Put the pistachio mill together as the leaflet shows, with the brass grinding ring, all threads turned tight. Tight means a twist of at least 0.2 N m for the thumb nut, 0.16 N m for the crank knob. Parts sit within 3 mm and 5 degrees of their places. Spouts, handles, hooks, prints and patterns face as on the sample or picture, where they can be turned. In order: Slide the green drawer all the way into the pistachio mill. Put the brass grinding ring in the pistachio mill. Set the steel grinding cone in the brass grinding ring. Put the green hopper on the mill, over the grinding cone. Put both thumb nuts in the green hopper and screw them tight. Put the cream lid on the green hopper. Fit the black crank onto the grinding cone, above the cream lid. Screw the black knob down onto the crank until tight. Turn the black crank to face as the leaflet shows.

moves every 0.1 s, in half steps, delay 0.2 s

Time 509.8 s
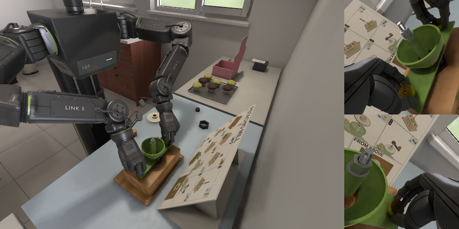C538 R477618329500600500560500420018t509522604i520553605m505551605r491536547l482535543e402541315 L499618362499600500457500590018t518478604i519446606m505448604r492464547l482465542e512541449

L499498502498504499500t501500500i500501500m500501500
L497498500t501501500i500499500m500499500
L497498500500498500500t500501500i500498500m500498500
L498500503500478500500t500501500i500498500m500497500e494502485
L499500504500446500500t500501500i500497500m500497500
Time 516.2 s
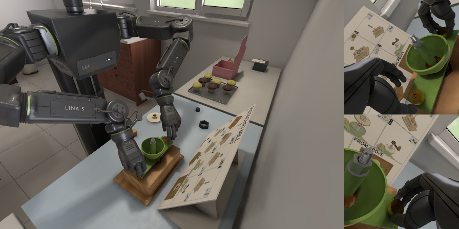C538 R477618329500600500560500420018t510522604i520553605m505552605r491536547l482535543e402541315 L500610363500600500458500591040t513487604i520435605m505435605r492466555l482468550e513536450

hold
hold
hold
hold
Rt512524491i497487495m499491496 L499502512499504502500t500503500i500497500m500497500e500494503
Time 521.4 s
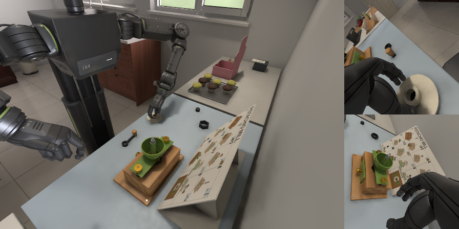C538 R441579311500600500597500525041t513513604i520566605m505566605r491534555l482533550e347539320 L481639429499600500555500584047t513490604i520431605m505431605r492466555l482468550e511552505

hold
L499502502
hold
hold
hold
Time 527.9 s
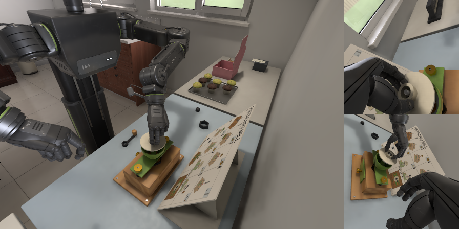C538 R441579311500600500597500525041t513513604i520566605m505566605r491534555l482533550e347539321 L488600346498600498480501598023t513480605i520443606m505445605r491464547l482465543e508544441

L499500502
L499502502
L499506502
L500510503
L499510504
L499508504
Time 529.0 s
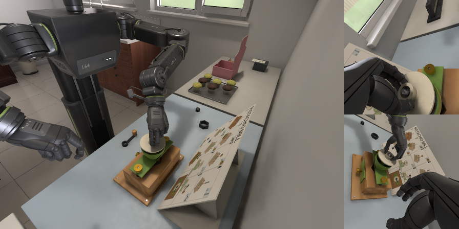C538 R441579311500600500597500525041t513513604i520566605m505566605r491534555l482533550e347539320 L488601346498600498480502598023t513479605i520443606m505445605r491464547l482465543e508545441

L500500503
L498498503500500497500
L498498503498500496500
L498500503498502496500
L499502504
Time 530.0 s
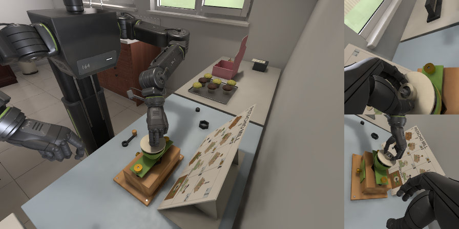C538 R441579311500600500597500525041t513513604i520566605m505566605r491534555l482533550e347539321 L488602346500600497480502598023t513480605i520443606m505445605r491464547l482465543e508546441

hold
L500500503
L500504503e498496493
L498508503502500501500
L498512503
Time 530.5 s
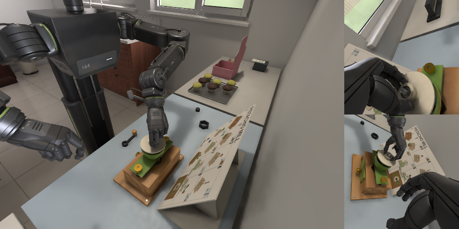C538 R441579311500600500597500525041t513513604i520566605m505566605r491534555l482533550e347539321 L488602346500600497480503598023t513480605i520443606m505445605r491464547l482465543e508546441

L499514504t501479494i498513496l500499500
L499514504
L500510503
L500508503
hold
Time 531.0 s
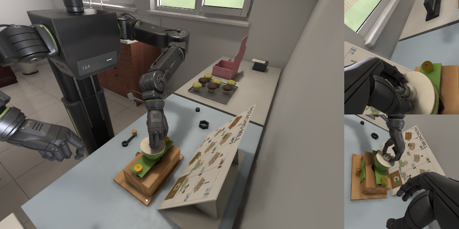C538 R441579311500600500597500525041t513513604i520566605m505566605r491534555l482533550e347539320 L488605346499600498480502598023t512480605i519444605m505446605r491464547l481465543e508546440

hold
L500504503
L500502503
L499498502504500501500t501477493i499511497m500508497
L499494502506502502500
L500494500510502503500
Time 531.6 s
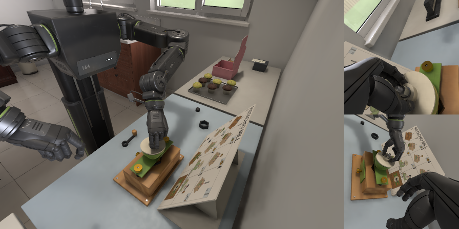C538 R441579311500600500597500525041t513513604i520566605m505566605r491534555l482533550e347539320 L488605346499600497480502598023t512481605i519445605m505446605r491464547l481464543e508547440

L500496500512502504500
L500502500
L499506502506500502500
L500508503
L499510504
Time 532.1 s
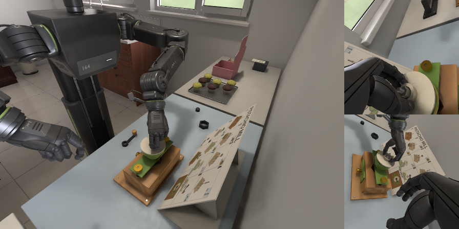C538 R441579311500600500597500525041t513513604i520566605m505566605r491534555l482533550e347539320 L488604345497600503481496598023t512481605i520444605m505446605r491464547l481464543e507545438

hold
hold
L499508502503502500500
L499506502
L497504500504504501500
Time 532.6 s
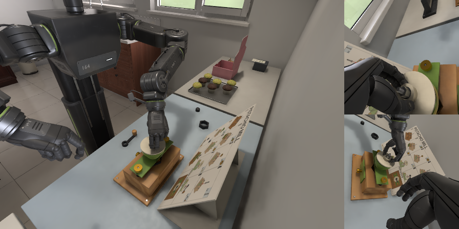C538 R441579311500600500597500525041t513513604i520566605m505566605r491534555l482533550e347539320 L488605345497600504481496598023t512481605i520445605m505446605r491464547l481464543e507546438

L497502500
L498500499503504502500
L500500500502504501500
L502500501
L504500505
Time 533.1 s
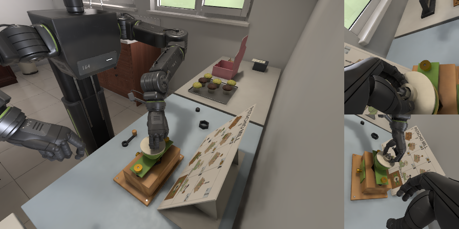C538 R441579311500600500597500525041t513513604i520566605m505566605r491534555l482533550e347539320 L488604345497600505483494598023t512481605i519445605m504447605r491464547l481464543e506546437

L504500508
L501500508
L498500509
L495500506
L495500504
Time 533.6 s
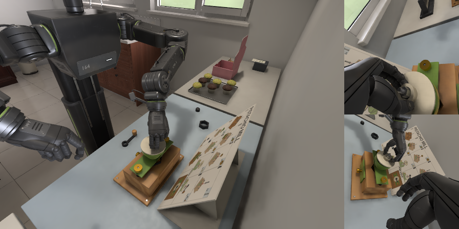C538 R441579311500600500597500525041t513513604i520566605m505566605r491534555l482533550e347539320 L489604345496600506484494599023t512481605i520445605m505446605r491464547l481464543e507546438

L494500501
L496500499
L497500498
L501500498t503477493
L504498501
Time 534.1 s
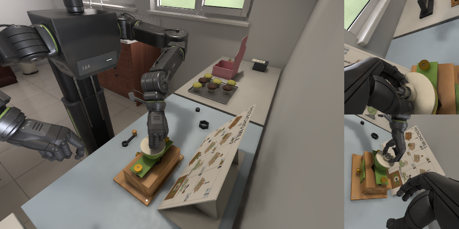C538 R441579311500600500597500525041t513513604i520566605m505566605r491534555l482533550e347539320 L488605345496600506484494599023t511481605i520445605m505446605r491464547l481464543e507546438

L504500501
hold
L503502502
L502504504
L500506503
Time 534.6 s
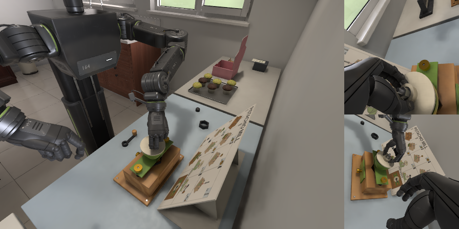C538 R441579311500600500597500525041t513513604i520566605m505566605r491534555l482533550e347539320 L488605345496600506484493599023t512481605i520445605m505446605r491464547l481464543e506546437

hold
L500502503
hold
hold
R500504510500494500500t500503500i499498500m500499500 Lt501488498i499506499m500504499
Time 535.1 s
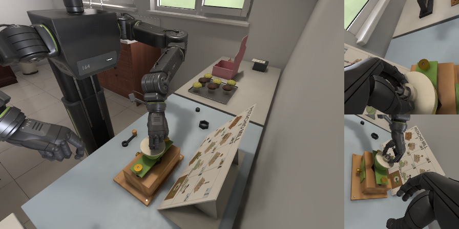C538 R441579311500600500597500525041t513513604i520566605m505566605r491534555l482533550e347539320 L488606345496600506484494599023t512481605i520445605m505446605r491464547l481464543e506546438

R501510521500484500500t500509499i499496499m500496499r500500499l501500499 Lt500499500i500501500m500501500
R503522538500468500500t500503500i500498500m500498500r500499500l501500500 Lt500501500i500499500m500499500
R506532558500454500500t500498500i500501500m501500500 Lt500501500i500498500m500498500
R506544578500438500500m500501501l500500501 Lt500501500i500497500m500497500
R506554593500426500500m500501500 Lt500501499i500496500m500497500
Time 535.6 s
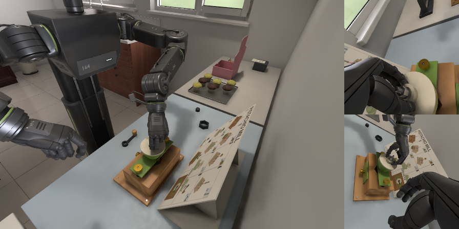C538 R441581313500600500595500532032t513518604i520563605m505563605r491534555l482533549e348539320 L488606345496600506484494599026t512483605i520444605m505446605r491464547l481464543e507547438

R503560604500420500500r500501500e550484481 L499494504t500506499i500490500m500491500r500501503l501502502
R504564609500416500500e564484476 L502488504t500508499i500485499m500488500l500501502
R501564612500416500500e577482476 L509480505t500506500r500501506l500502504
R502564615502416501500 L519472508t500502500i500496500r500501504
R500564617503418500500 L532466515i500501500r500500503l500500502
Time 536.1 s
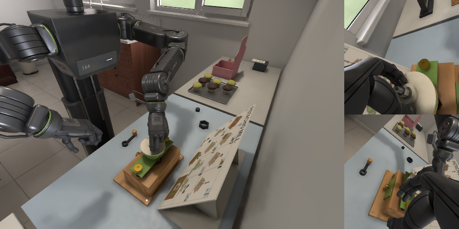C538 R442591330500600499569501573038t513514604i520565605m505565605r492534556l482533550e355537317 L488605345496600506484494599041t512489604i520434605m505436605r491465549l482466544e507546438

R503562616503418500500 L540462526i500503501m501499500r500500502l501500501
R506562616503416500500 L543462546l501500501e524472547
R510560614500416500500 L540462566498500499500r500500502l501500501
R514558612500416500500e654508503 L533464589l500500501
R518556610501416498500 L526462604497500498500l500500501
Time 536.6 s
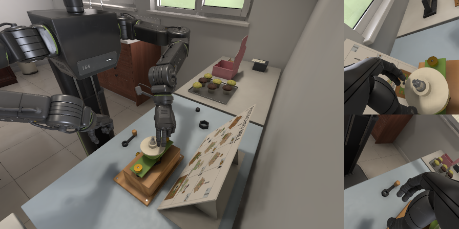C538 R443604352499600500518500598038t513514604i520565605m505565605r492534556l482533550e375535313 L494599348496600506484494599047t512491604i520431605m505431605r491466554l482467548e509543442

R523552607501416498500 L520464614r500501501l500500501
R527550605501416498500 L518464620
R534546600501416498500e663532561 L517464622498500499500
R538544595500416500500 L516464623498502499500
R543540592500416500500 L516464623498502499500e503488626
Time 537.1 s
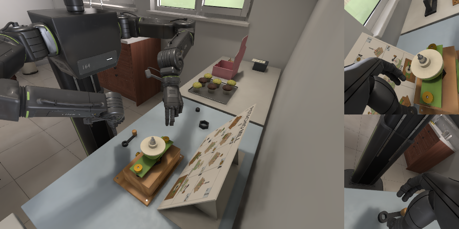C538 R447616373499600500461500592038t513514604i520565605m505565605r492534556l482533550e405539316 L500592368498600504484496599047t512491604i520431606m506431605r491466556l482467549e516537462

R547538587500416500500 L514464622498502499500e495486628
R544534580501422498500 L514464622498500499500e485484630
R540530569501430498500 L514466619498500499500e477492627
R532522553501446498500 L513468611498500499500e471494619
R522514537501462498500e552508563 L511470597
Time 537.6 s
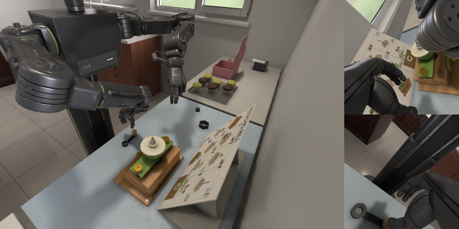C538 R456624391499600500417499556038t513514604i520565605m505565605r492534556l482533550e434545332 L504585391499600501485499599047t512491604i520431606m506431605r491467556l482467549e516535487

R511508521500478500500 L506478573
L504484551500500500500
L501490528
R498500499
hold
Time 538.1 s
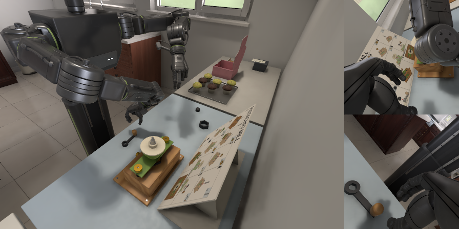C538 R460627398499600500405499532038t513514604i520565605m505565605r492534556l482533550e444548344 L507580410500600500484500599047t512491604i520431606m506431605r491467556l482467549e511534507

hold
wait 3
R497500498
R495500496 L495498496
hold
hold
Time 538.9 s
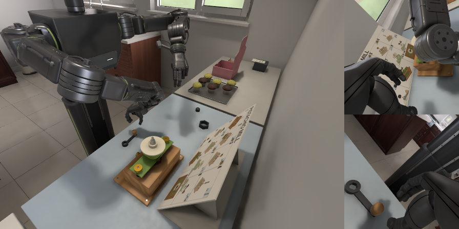C538 R461628398499600500405499532038t513514604i520565605m505565605r492534556l482533550e444548344 L507579411500600500484500599047t512491604i520431606m506431605r491467556l482467549e510534509

hold
hold
R496504495
R495512491
R494524485501500498500
R492534481
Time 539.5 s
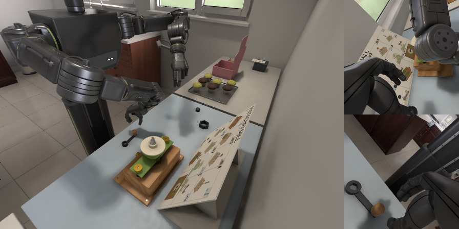C538 R460628398499600500405499532038t513514604i520565605m505565605r492534556l482533550e444548344 L507579411500600500484500599047t512491604i520431606m506431605r491467556l482467549e510534509

R492544481
R492548484
R495546491
R496540495e503520510
R497530498e506516512
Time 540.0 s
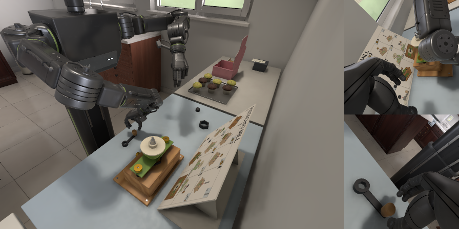C538 R459635395499600500405499532038t513514604i520565605m505565605r492534556l482533550e443552343 L507579411500600500484500599047t512491604i520431606m506431605r491467556l482467549e510534509

R497520500
hold
hold
hold
hold
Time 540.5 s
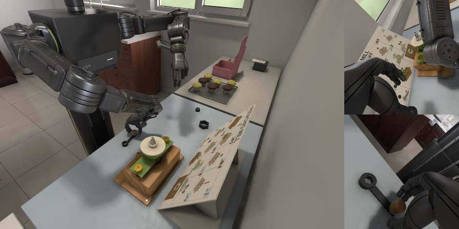C538 R459641394500600500405499532038t513514604i520565605m505565605r492534556l482533550e443555344 L507579411500600500484500599047t512491604i520431606m506431605r491467556l482467549e510534509

Rt500502500i500498500m500497500
Rt500505500i500496500m500495500
Ri500496500
Rt500504500i500496500m500495500
R497500498t500503500i500496500m500495500
Rt500503500i500496500m500495500
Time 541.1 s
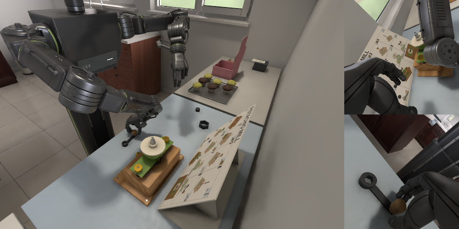C538 R459641394500600500405500532030t513518604i520561605m505560605r492534556l482533550e443555344 L507579411500600500484500599047t512491604i520431606m506431605r491467556l482467549e510534509

Rt500503500i500496500m500495500
Rt500503500i500496500m500495500
Rt500503500i500496500m500495500
Rt500499500i500496500m500500499
Ri500496500m500501500
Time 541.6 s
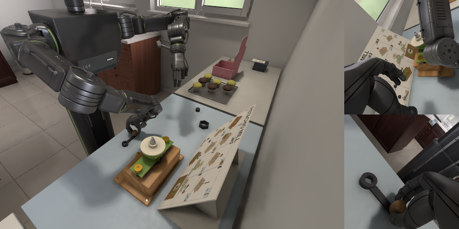C538 R459641394500600500405500532020t513522604i520555605m505553605r492534556l482533550e443555344 L507579411500600500484500599047t512491604i520431606m506431605r491467556l482467549e510534509

Ri500495500
Rt500505499i500499499m500498499
Rt501512498i499497499m500495498r500500498l500500498
R497498500i499498499l501500498
R497492500i499496499r500500497
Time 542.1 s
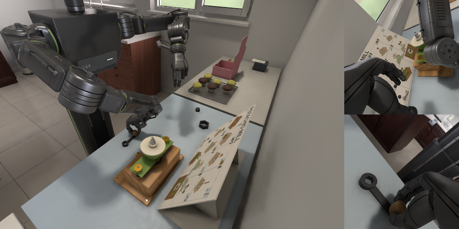C538 R459641394500600500405500532018t513521604i520551605m505553605r492534555l482533550e443555344 L507579411500600500484500599047t512491604i520431606m506431605r491467556l482467549e510534509

R497486500t501511497i499494498m500494498l501501498
R498474496498504499500t501513496i499493497m499493497r500500498
R500462490498512499500r500500498l500500498
R503452477500528500500r500500498l500500498
R504448465500546500500t501514496r500500498
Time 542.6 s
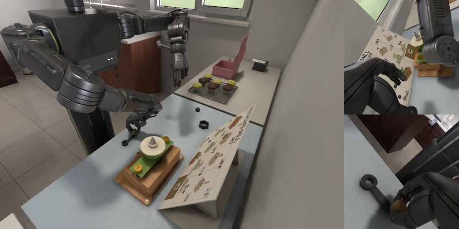C538 R459639394500600500405500533016t513524604i520552605m505552605r492534552l483534547e443554344 L507579411500600500484500599047t512491604i520431606m506431605r491467556l482467549e510534509

R507446452500562500500t501516495i499492498m500492497r500500498l500500498e446464435
R509444443500576500500t501518494i499491497r500500498e433464430
R509444439500582500500t501519494m500491497r500501498l500501498e426460430
R508442438500586500500e417460431
R508442438500588500500i498491497m500491496e409464434
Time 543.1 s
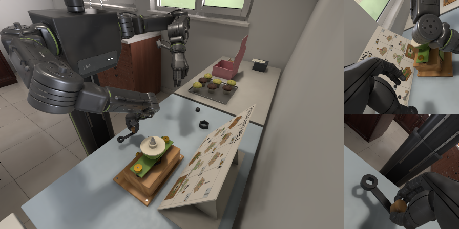C538 R461628386500600500423500564015t513524604i520551605m505552605r492534549l482533544e435548333 L507579411500600500484500599047t512491604i520431606m506431605r491467556l482467549e510534509

R508440441503588500500e407464440
R508440441503588500500r500501499l500501500e405462449
R508442441502588501500e409464457
R510444442500590500500e413464465
R511444443500590500500e415462472
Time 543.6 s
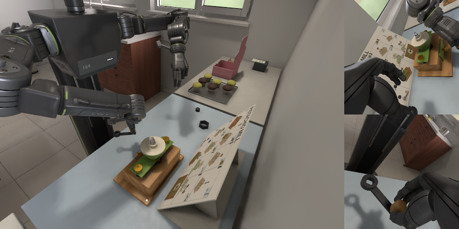C538 R463617374500600500473500596015t513524604i519551605m505552605r492535547l482535543e417540320 L507579411500600500484500599047t512491604i520431606m506431605r491467556l482467549e510534509

R511446443500590500500e416456478 L497500500
R511448443500590500500
R514450443501590498500e420474486
R517452442501592498500e423488488
R518454441501592498500e431492492
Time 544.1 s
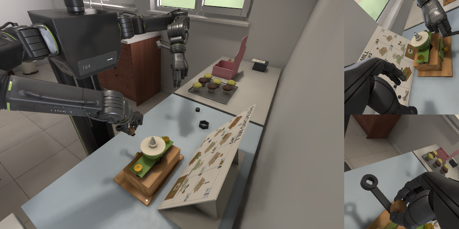C538 R466607362500600500534500594015t513524604i519551605m505552605r492536547l482535543e400532315 L507579411500600500484500599047t512491604i520431606m506431605r491467556l482467549e510534509

R520456442500592500500e441496495
R521460443502590501500e454494497
R523462442501590498500
R525464441501592498500
R525466441501592498500
